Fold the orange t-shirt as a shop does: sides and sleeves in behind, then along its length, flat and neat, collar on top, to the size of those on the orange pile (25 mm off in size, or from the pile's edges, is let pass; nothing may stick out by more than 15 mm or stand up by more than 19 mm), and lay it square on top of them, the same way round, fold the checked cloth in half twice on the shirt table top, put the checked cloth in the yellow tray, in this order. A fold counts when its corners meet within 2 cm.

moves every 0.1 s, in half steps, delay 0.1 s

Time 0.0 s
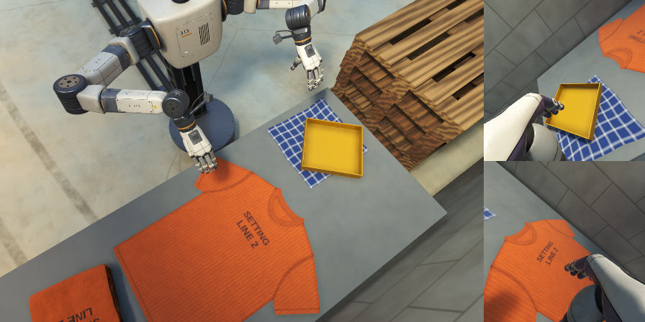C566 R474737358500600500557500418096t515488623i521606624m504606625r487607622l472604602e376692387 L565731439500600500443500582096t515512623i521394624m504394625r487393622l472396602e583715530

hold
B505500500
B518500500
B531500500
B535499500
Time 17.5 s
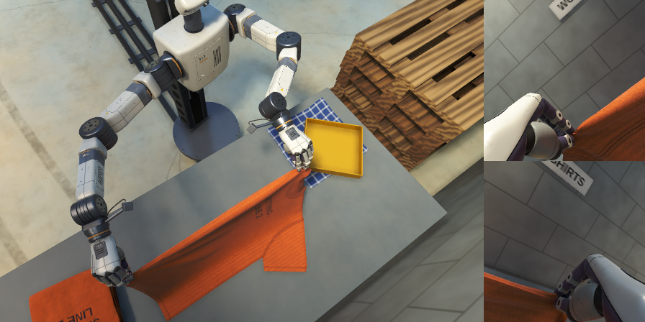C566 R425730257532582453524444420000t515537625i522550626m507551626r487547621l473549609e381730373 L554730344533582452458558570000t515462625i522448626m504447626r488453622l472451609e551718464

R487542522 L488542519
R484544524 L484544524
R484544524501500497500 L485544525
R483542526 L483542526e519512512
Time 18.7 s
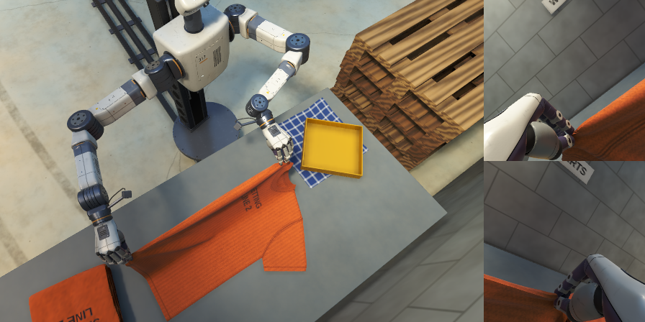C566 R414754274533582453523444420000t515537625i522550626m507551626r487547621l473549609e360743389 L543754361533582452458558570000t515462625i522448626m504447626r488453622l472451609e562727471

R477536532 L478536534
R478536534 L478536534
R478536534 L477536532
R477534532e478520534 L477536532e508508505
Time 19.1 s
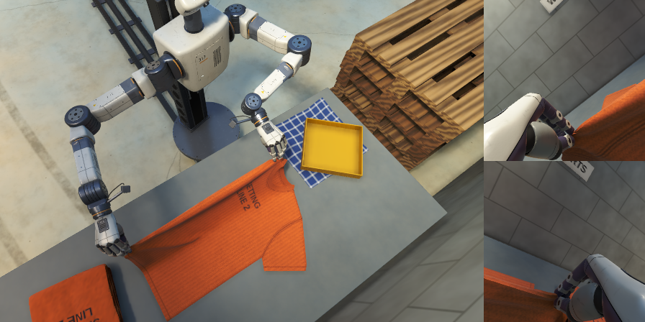C566 R409761280533582453523444420000t515537625i522550626m507551626r487547621l473549609e355746396 L538761367532582452458558570000t515462625i522448626m504447626r488453622l472451609e564731473

R477534532 L478536534
R478534534 L478534534
R478538534 L480536533
R477536532 L479536531
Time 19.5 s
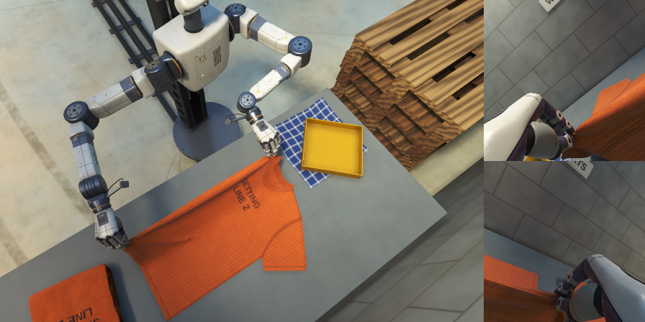C566 R405768287533582453523444420000t515537625i522550626m507551626r487547621l473549609e350750403 L534768374533582452458558570000t515462625i522448626m504447626r488453622l472451609e566734474

R477536532 L477536532
R478536534 L477536532
R478534534 L478534534e499516498
R477534532e488518535 L478534534e499512498
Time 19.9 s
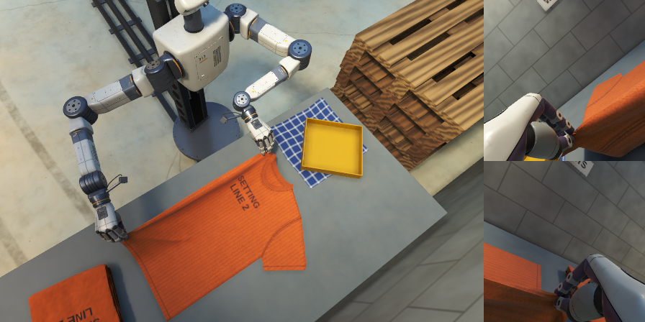C566 R400776294533582453523444420000t515537625i522550626m507551626r487547621l473549609e347752410 L529776381532582452458558570000t515462625i522448626m504447626r488453622l472451609e566739475

R477534532e490518534 L477536532
R479534531e490514534 L477536532
R480536533e491514536 L479536531
R478536534e492518537 L478536534
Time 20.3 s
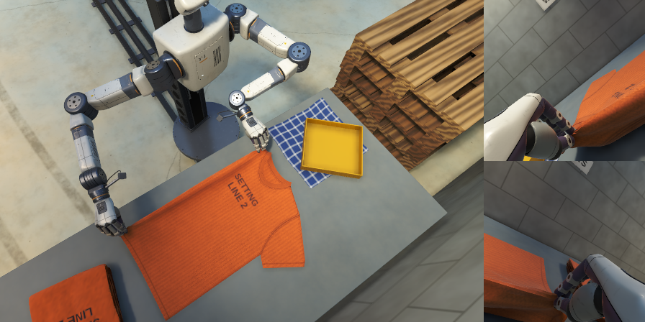C566 R396783300533582453523444420000t515537625i522550626m507551626r487547621l473549609e344755418 L524783387532582452458558570000t515462625i522448626m504447626r488453622l472451609e566742475

R478536534e494520536 L478536534
R477534532e495522538 L475534533
R478534534e496524537 L475534533503500501500
R475532536e498528543 L476532535
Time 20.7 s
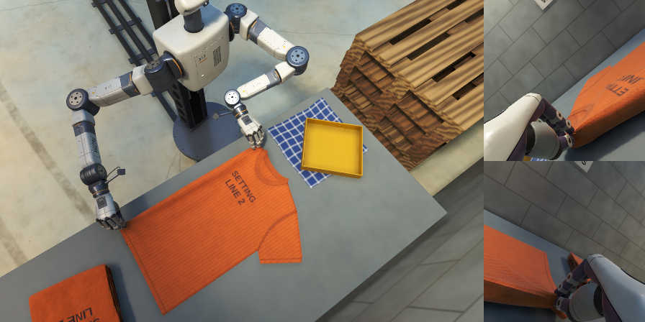C566 R391790307533582453523444420000t515537625i522550626m507551626r487547621l473549609e343759425 L520790394532582452458558570000t515462625i522448626m504447626r488453622l472451609e565747474

R476528538e500532544 L476528538
R478522534e503532540 L478524534
R482518529e503526533 L480518528
R485514523e503518524 L484514521
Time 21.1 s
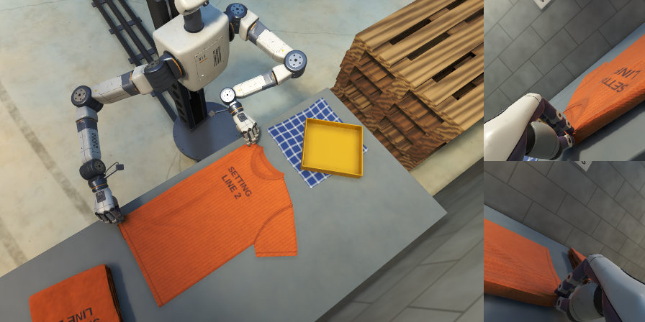C566 R386795314533582452523444420000t515537625i522550626m507551626r487547621l473549609e343765434 L515795401532582453458557571000t515462625i522448626m504447626r488453622l472451609e564751473

R490508515e501512518 L488508514
R493504509e502508511 L495504508
Re502504503
hold
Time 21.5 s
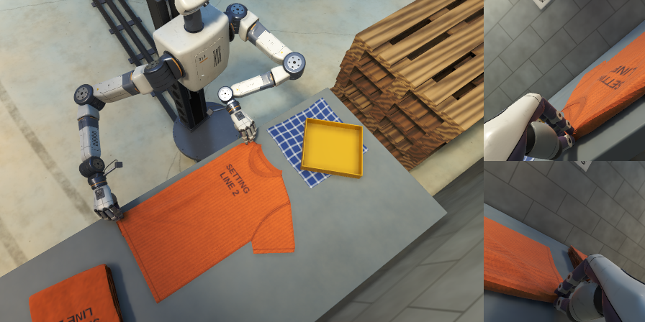C566 R385797317533582453523444420000t515537625i522550626m507551626r487547621l473549609e343768438 L513797404532582453458557571000t515462625i522448626m504447626r488453622l472451609e563753472

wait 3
L500500500
hold
hold
R497500499501500502500t504534484i497483492m498491495r500502500l499502500 L498498501499500498500t504467483i497519491m501509495r500498500l500498500
R496498500t502515494i499498498m497502498r499511501l498510501 Lt501486493i498504497m500498498r500493500l498490501
R495494503501502502500t500492499i499515500m497516499r500521501l499521501 L497496502t500509498i499487499m500489499r499481502l499477501
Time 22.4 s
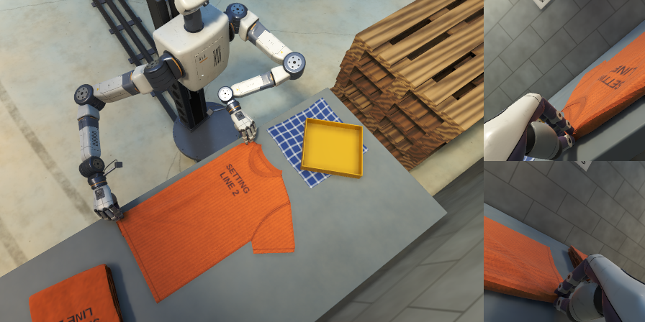C566 R385797317533582453524445420000t515537625i522550626m507552626r487548621l473549609e343768438 L513797404532582453458557571000t515462625i522447626m504447626r488453622l472451609e563753472

R496492505t500483500i500520500m498519500r499522500l500522500 L496492505t500517500i499481499m500484500r500480500l500479500
R493488511t500480500i498519500m499518500r501516499l501515499 L491486512t500521501i500481499m500484500
R490482518t500487500i499512499m500509500l501507499 L488482519t500514501i500488500r501492498l502493499
R486472520505500504500t500496500i499504500l501503499e493482516 L486472520504500502500t500505500i500497500m500496500r500494499
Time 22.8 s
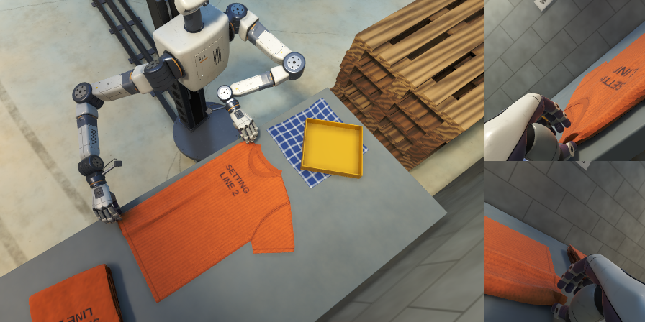C566 R383796318532582453523445420029t515525625i522569626m504570626r487570622l472571610e342766439 L512795405533582453458557570029t515475624i521430625m504432625r487433622l471429610e563752472

R490462518510500506500e488460507 L487464517509500507500r500496500
R494454510514498508500t500501500i500499500e485442495 L494456510512498509500t500499500
R500452500516498511500 L501452502516498511500
R507452489519500512500 L507452489519500512500
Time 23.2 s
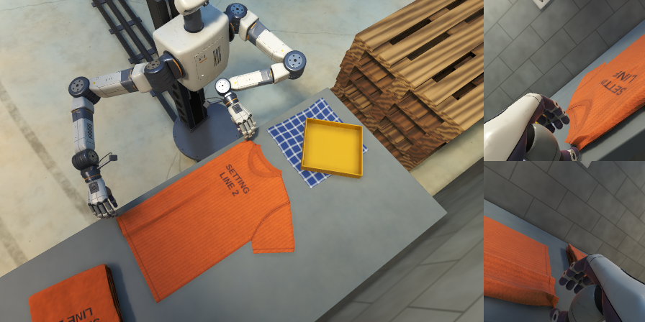C566 R381789322529586458525451417037t515520624i521573626m504573625r488573621l473574609e340759441 L509789408530585457456552573037t515480624i521427625m504427625r488427622l473426610e563750472

R512456481519500512500 L510456482519502512500
R510474485511500507500 L508472486512500509500
hold
R498500501 L500498500500500500500
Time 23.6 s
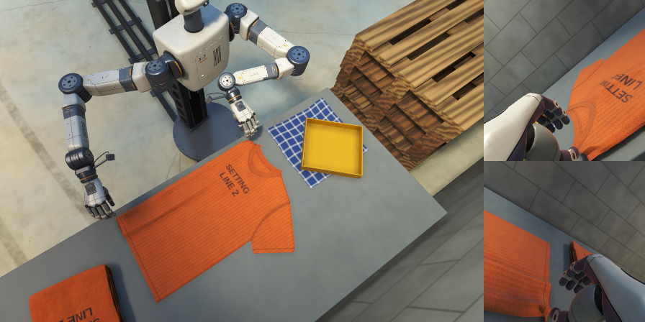C566 R383780319522592468529462412036t515521624i521572625m504573625r488573621l473574609e339747434 L511780406523592467452540578037t515479624i521427625m504428625r488427622l473426610e565746474

L500500500
hold
R506500494501500502500t500502500i500499500r500498500l500498500 L506502494t500497500i500501500r500502500l500502500e504492502
R511502484504500502500t500509498i500495499m500498499 L510502485504500502500t500490498i500505499m500502499
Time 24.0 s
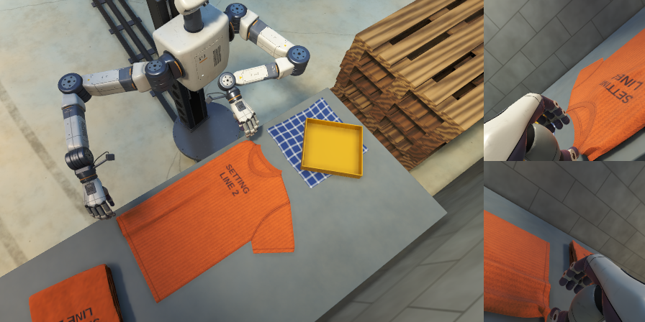C566 R382780319522592468529462412036t515521624i521572625m504573625r488573621l473574609e339746434 L511780406523592467452540578037t515479624i521427625m504428625r488427622l473426610e565746474

R519502470505500504500t500503500i500498500m500499500 L518502471506500503500t500496500i500502500m500501500
R527502456508500505500t501510498i500495499m500497499 L526502457508500505500t500490498i500505499m500503499
R539504444509500507500t500499500i500501500m500500501 L535504442509500507500t500501500i500500501m500500501
R547504430512500509500t500497501i500502501m500499501 L544504430511500510500t500504501i500499501m500501501e501494502
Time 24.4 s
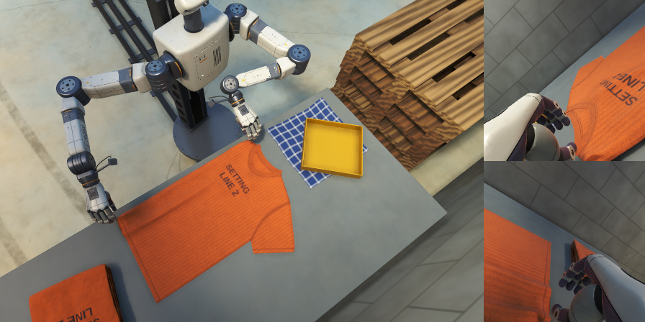C566 R386781314520594471530466411028t515527623i521569625m504571625r488571621l473573609e340744426 L514781401521593471451536580028t515472624i521431625m504429625r488429622l472427610e566745475

R553506425513500511500 L550506424512500509500i500498501m500500501
R555506421512500509500 L551504421512500509500i500499500
R555506421512500509500 L550504419513502511500
R553504420512502509500t500499500 L550504419513502511500
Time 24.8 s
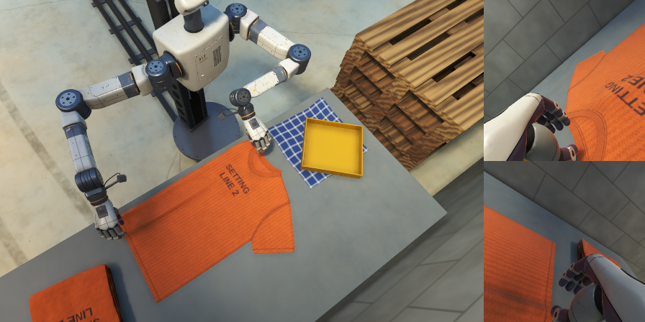C566 R396782300514597480532476408031t515524624i521571626m504571626r488571621l473573609e348740407 L524782387515597479449525582031t515476624i521430626m504430626r488429622l472427610e566745474

R553504420513502511500 L550504419512500509500e474494471
R554506422513500511500e580504407 L548506420512500509500e468490465
R554508422512500509500 L550508419512500509500e460494461
R554512422512500509500 L550512419512500509500e451502457
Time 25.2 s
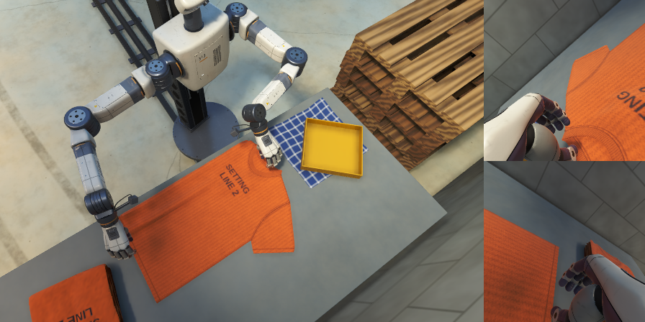C566 R407783284507599490533488406032t515523624i521571626m504571626r488571621l473573609e362739387 L533783371508599489448513585031t515476624i521430626m504430626r488429622l472427610e561743468

R552518423510500508500 L548520423511500507500e444500452
R551534428510500508500e614510430 L548534428509500507500e436504450
R539544440507500508500 L541542439505500504500e437514456
R528548458 L527548456504500502500e443514466
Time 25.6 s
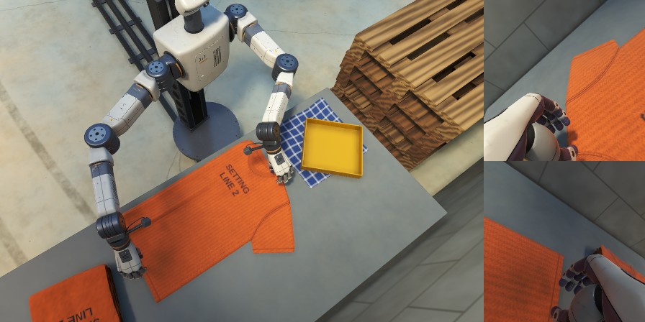C566 R417788269502600498533498406032t515523624i521571626m504570626r488571621l473573609e383741371 L543788356502600498448502585031t515476625i521430626m504430626r488429622l472427610e549744459

R513548478 L515550477e463514480
R504540491 L506540490e481506488
R500526496500500500500 L501526497e495506496
hold
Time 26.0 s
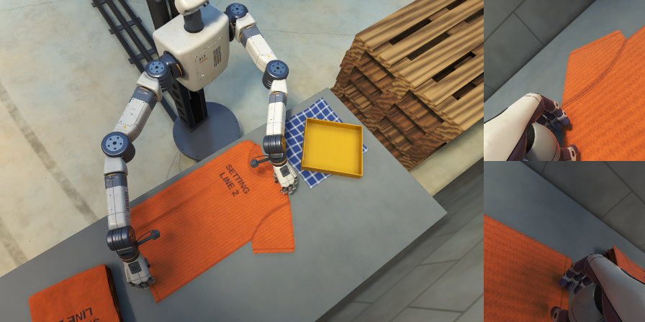C566 R421797263500600500534500406032t515523624i521571626m504570626r488571621l473573609e395743366 L547797350500600500448500585031t515476625i521430626m504430626r488429622l472427610e541746454

hold
L500500500
hold
L500502500
